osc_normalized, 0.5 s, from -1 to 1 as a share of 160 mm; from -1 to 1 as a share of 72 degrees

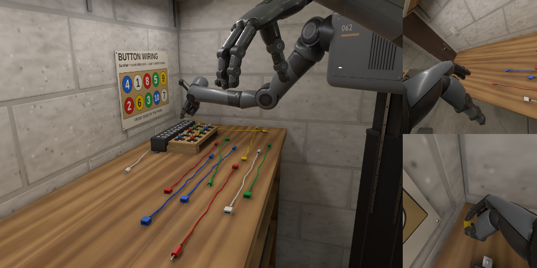R 369 -826 923, 51 -27 -81, -66 -74 -16, 3, tips 14 34 123, 25 62 125, 6 45 63, -14 43 56. L 587 152 1189, 0 0 -100, -100 0 0, 96, tips 17 13 122, 29 -106 123, 6 -107 125, -18 -107 121. Base. Camera 860 558 1226, -38 -89 -27, -92 40 -2

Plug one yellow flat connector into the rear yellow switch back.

[-0.055, 0.251, 0.293, 0.051, 0.134, 0.429, 1.00, 0.008, 0.069, -0.034, 0.000, -0.062, -0.036, 0.000, 0.000, 0.000, 0.000, 0.000, 0.000, 0.000, 0.000, 0.000, 0.000, 0.000, 0.000, -1.00, 0.000, 0.000, 0.000, 0.000, 0.000, 0.000, 0.000, 0.000, 0.000, 0.000, 0.000, 0.000, 0.000, 0.000, 0.000]
